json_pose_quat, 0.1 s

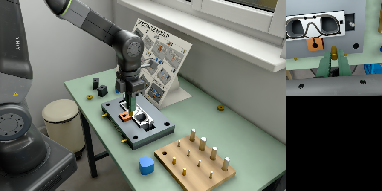R 366 -217 115, 0 -1 -100, -41 -91 1, 13. Camera -166 -630 611, 69 47 -56, 56 -83 0
{"arm": {"position": [0.366, -0.217, 0.115], "rotation": [0.004, 0.978, -0.211, -0.001], "gripper": 0.013}}

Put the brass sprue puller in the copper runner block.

{"arm": {"position": [0.375, -0.175, 0.109], "rotation": [0.000, 0.978, -0.210, -0.001], "gripper": 0.000}}
